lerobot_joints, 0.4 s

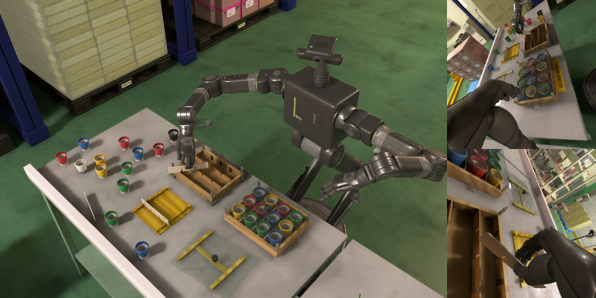R joints 73 55 -65 91 89 -57 -31, 562 -240 956, 21 -3 -98, 51 85 9, 0, tips 15 41 124, 23 54 125, 7 54 125, -10 43 56, -22 42 51. L joints -12 92 41 103 123 -87 -40, 353 400 1117, 0 0 -100, -50 87 0, 96, tips 15 12 123, 21 -106 124, 4 -106 125, -13 -107 122, -28 -104 102. Torso joints 283. Base. Camera 1293 935 2265, -47 -58 -66, -76 65 -4
{"right_j1.pos": 72.6, "right_j2.pos": 54.7, "right_j3.pos": -64.9, "right_j4.pos": 91.4, "right_j5.pos": 89.0, "right_j6.pos": -56.5, "right_j7.pos": -31.4, "right_grip.pos": 0, "right_thumb_x.pos": 15.3, "right_thumb_y.pos": 40.5, "right_thumb_z.pos": 124.2, "right_index_x.pos": 23.4, "right_index_y.pos": 54.4, "right_index_z.pos": 125.5, "right_middle_x.pos": 6.8, "right_middle_y.pos": 54.3, "right_middle_z.pos": 125.1, "right_ring_x.pos": -9.9, "right_ring_y.pos": 42.9, "right_ring_z.pos": 55.9, "right_little_x.pos": -21.8, "right_little_y.pos": 41.9, "right_little_z.pos": 50.8, "left_j1.pos": -11.5, "left_j2.pos": 92.2, "left_j3.pos": 40.5, "left_j4.pos": 102.7, "left_j5.pos": 123.2, "left_j6.pos": -87.2, "left_j7.pos": -39.7, "left_grip.pos": 100, "left_thumb_x.pos": 15.1, "left_thumb_y.pos": 12.0, "left_thumb_z.pos": 123.1, "left_index_x.pos": 21.1, "left_index_y.pos": -105.7, "left_index_z.pos": 124.2, "left_middle_x.pos": 4.0, "left_middle_y.pos": -106.2, "left_middle_z.pos": 125.3, "left_ring_x.pos": -12.6, "left_ring_y.pos": -106.9, "left_ring_z.pos": 121.5, "left_little_x.pos": -28.1, "left_little_y.pos": -104.4, "left_little_z.pos": 102.2, "t1.pos": 283.3, "forward.pos": 0.0, "left.pos": 0.0, "turn_left.pos": 0.0}

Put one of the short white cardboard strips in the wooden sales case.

{"right_j1.pos": 68.7, "right_j2.pos": 58.9, "right_j3.pos": -60.5, "right_j4.pos": 90.8, "right_j5.pos": 105.1, "right_j6.pos": -64.5, "right_j7.pos": -58.6, "right_grip.pos": 0, "right_thumb_x.pos": 16.9, "right_thumb_y.pos": 48.5, "right_thumb_z.pos": 121.5, "right_index_x.pos": 23.4, "right_index_y.pos": 50.4, "right_index_z.pos": 124.5, "right_middle_x.pos": 5.8, "right_middle_y.pos": 50.3, "right_middle_z.pos": 123.1, "right_ring_x.pos": -10.0, "right_ring_y.pos": 43.2, "right_ring_z.pos": 55.8, "right_little_x.pos": -21.5, "right_little_y.pos": 41.9, "right_little_z.pos": 50.7, "left_j1.pos": -11.5, "left_j2.pos": 92.2, "left_j3.pos": 40.5, "left_j4.pos": 102.7, "left_j5.pos": 123.1, "left_j6.pos": -87.2, "left_j7.pos": -39.7, "left_grip.pos": 100, "left_thumb_x.pos": 15.0, "left_thumb_y.pos": 12.0, "left_thumb_z.pos": 123.1, "left_index_x.pos": 21.1, "left_index_y.pos": -105.7, "left_index_z.pos": 124.2, "left_middle_x.pos": 4.0, "left_middle_y.pos": -106.2, "left_middle_z.pos": 125.3, "left_ring_x.pos": -12.6, "left_ring_y.pos": -106.9, "left_ring_z.pos": 121.5, "left_little_x.pos": -28.1, "left_little_y.pos": -104.4, "left_little_z.pos": 102.2, "t1.pos": 283.3, "forward.pos": 0.1, "left.pos": 0.0, "turn_left.pos": 0.0}
